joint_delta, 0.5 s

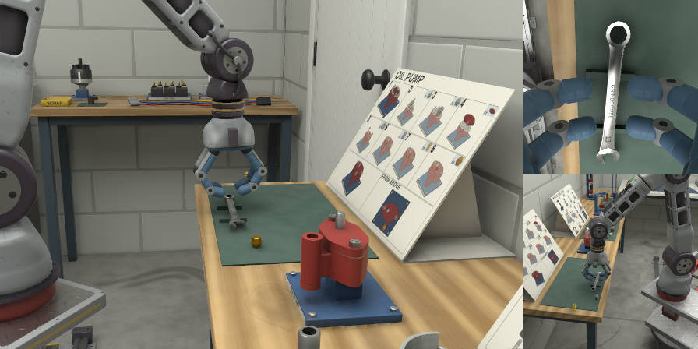R joints 37 8 127 0 44 13, 643 -239 36, 2 -2 -100, 65 -76 3, 25, tips 18 -21 131, 18 20 130, -18 20 130, -18 -20 130. Torso joints 231. Camera -215 -723 343, 87 42 -26, 44 -90 2

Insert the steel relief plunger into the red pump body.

R398515446504550432501t500499500i500500500m500500500r500500500
